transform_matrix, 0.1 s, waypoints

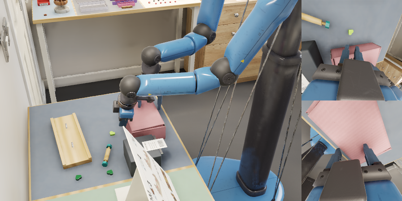R 446 -27 80, 3 0 -100, 90 -42 2, 71. L 576 45 82, 8 -38 -92, -19 -91 36, 19. Base. Camera 774 1085 914, -23 -78 -57, -96 29 0
right matrix: 0.425 0.905 0.028 0.446 0.905 -0.425 0.001 -0.027 0.012 0.025 -1.000 0.080; gripper: 0.071
left matrix: 0.979 -0.185 0.080 0.576 -0.142 -0.913 -0.383 0.045 0.144 0.364 -0.920 0.082; gripper: 0.019
base: 0.000 0.000 0.000

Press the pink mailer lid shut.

right matrix: 0.423 0.906 0.006 0.444 0.906 -0.423 -0.004 -0.028 -0.001 0.007 -1.000 0.077
left matrix: 0.947 -0.292 0.137 0.572 -0.239 -0.921 -0.306 0.055 0.216 0.257 -0.942 0.087; gripper: 0.021
base: 0.000 0.000 -0.001
